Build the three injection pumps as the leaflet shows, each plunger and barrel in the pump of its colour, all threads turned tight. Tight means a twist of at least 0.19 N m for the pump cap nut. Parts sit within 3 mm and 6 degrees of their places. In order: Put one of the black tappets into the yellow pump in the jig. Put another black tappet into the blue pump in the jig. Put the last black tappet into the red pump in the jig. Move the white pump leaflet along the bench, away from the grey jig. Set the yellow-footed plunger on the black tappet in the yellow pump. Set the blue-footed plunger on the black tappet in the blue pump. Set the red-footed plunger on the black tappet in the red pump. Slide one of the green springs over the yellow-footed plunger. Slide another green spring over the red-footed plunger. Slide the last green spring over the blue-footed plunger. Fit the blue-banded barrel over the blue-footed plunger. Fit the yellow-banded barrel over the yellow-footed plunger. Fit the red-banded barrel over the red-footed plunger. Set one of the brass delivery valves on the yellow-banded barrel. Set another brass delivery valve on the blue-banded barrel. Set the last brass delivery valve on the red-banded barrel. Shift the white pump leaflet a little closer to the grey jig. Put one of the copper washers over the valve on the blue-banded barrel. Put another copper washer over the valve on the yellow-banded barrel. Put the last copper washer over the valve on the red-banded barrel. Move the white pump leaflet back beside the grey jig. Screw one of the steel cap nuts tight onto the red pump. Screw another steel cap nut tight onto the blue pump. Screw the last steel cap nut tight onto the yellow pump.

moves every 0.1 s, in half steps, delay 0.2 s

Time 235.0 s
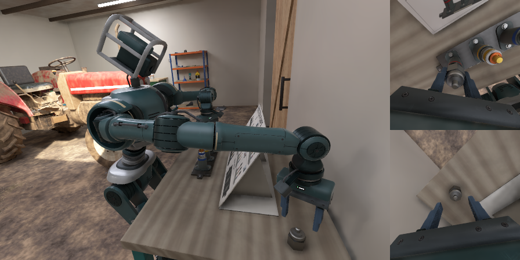C520 R556604342500600500429500570062e483541355 L512601483500600501404500473038e521557557

hold
hold
L500500500500500500512
hold
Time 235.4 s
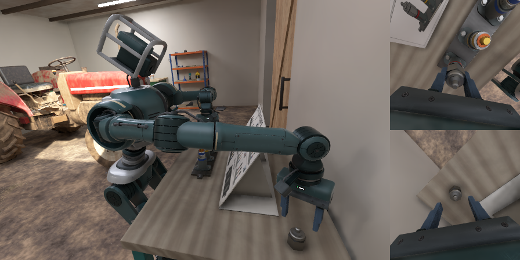C520 R556604342500600500429500570062e483541355 L512601483500600501401500489038e521557557

hold
hold
L500500500500486500500
L500500500500442500500
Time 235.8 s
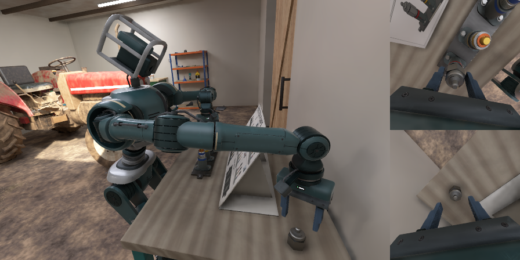C520 R556604342500600500429500570062e483541355 L512601483500600501401500490050e521557557

L500500500500402500500
L500500500500384500500e500496500
L500500500500382500500
L500500500500382500500
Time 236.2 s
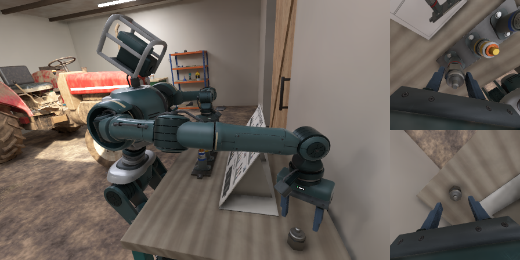C520 R556604342500600500429500570062e483541355 L512601483500600501418500443050e521557557

L500500500500382500500
L500500500498382501500
L500500500498382501500e498494501
L500500500500382500500
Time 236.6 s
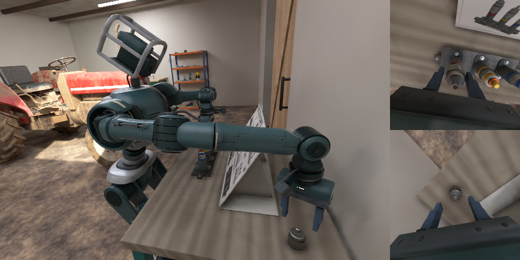C520 R556604342500600500429500570062e483541355 L512601483500600500501500400050e520557557

L500500500501380502500
L500500500501382502500
L501500502500382500500
L500500500500382500500
